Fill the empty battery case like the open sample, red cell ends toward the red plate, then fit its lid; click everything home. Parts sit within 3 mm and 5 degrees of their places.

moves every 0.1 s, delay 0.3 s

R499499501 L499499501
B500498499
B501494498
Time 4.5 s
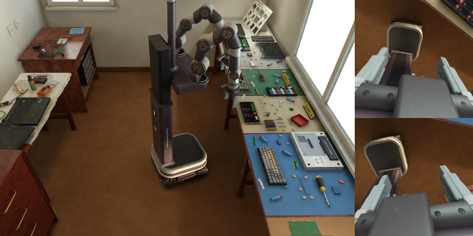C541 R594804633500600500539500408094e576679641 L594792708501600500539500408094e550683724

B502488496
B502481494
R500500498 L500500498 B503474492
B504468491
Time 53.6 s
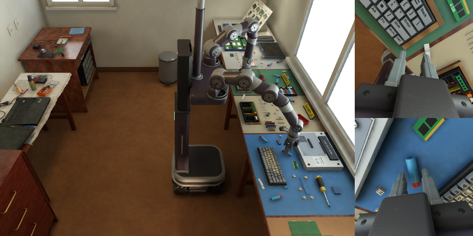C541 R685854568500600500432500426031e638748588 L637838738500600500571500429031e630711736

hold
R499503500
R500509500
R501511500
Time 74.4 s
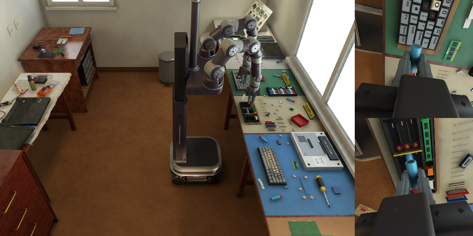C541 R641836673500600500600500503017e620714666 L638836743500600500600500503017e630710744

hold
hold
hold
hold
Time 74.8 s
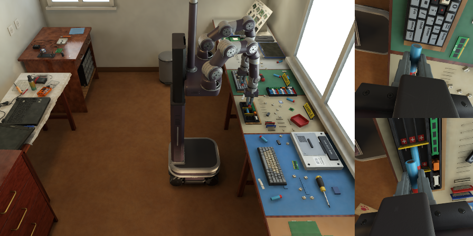C541 R638836671500600500600500503017e615714663 L636837741500600500600500503017e626710741

hold
hold
hold
R495502500 L505499500
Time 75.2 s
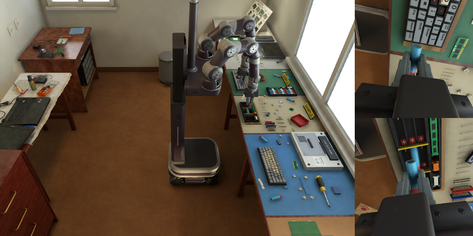C541 R638836671500600500600500503017e615714663 L636836741500600500600500503017e626710741

R490507500 L511499501
R488518501 L514499502
R491527501 L513499502
R494525500 L508499501
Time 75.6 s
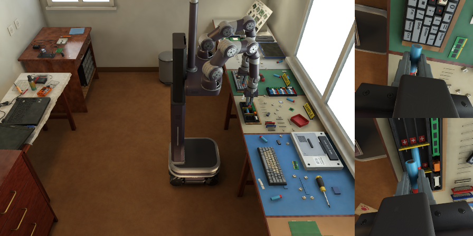C541 R637837671500600500600500503017e615714663 L638837742500600499600500503017e626710741

R497516499
R499507499
hold
R499499500 L499499499
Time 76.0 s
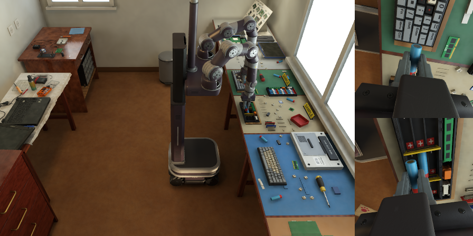C541 R634847671500600500600500503017e617722665 L642837742500600500600500503017e627711741

hold
hold
hold
L499499500
hold
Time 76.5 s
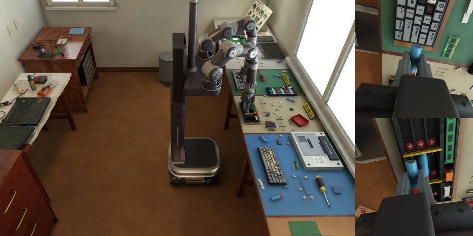C541 R634848671500600500600500503017e618723666 L642837742500600500600500503017e627711741

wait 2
R499501500
R499503500
R499504500
R499505500
R499505500
R499505500
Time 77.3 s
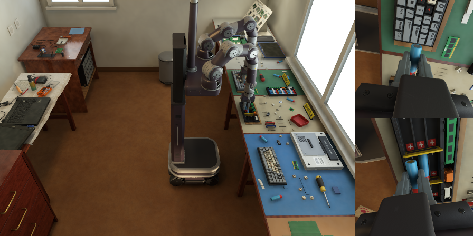C541 R634849672500600500600500503017e618724666 L642837742500600500600500503017e627711741

R499505500
R499504499500500500510
R500502499500500500507
hold
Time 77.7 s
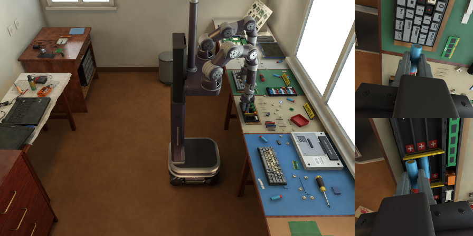C541 R634852672500600500600500503017e618726666 L642837742500600500600500503017e627711741

hold
hold
hold
R499499500
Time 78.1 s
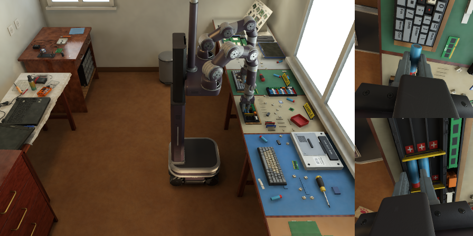C541 R634853672500600500600500503024e619728666 L642837742500600500600500503017e627711741

R499495500
R499487500
R503476494501504499500 L500499496
R511466481500512499500 L500499487
R519467467500522500500 L500499473
R527478454500530501500 L500499456
